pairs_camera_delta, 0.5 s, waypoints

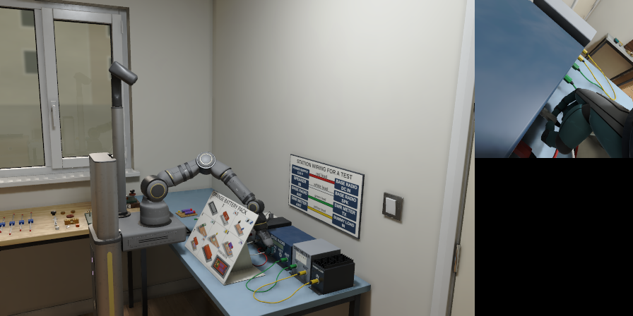R 134 428 1740, -2 89 46, 41 42 -81, 3, tips 15 27 90, 16 47 91, 6 38 53. Base. Camera 760, 2 -98 -18

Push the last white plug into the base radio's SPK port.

position x=+10 y=-2 z=+6 rotation rx=+0.6 ry=+2.7 rz=-1.3 grip=-3 thumb thumb_x=+3 thumb_y=+20 thumb_z=-11 index index_x=+4 index_y=-18 index_z=-12 middle middle_x=+0 middle_y=+0 middle_z=+0 | base forward=+0 left=+0 turn_left=+0.0
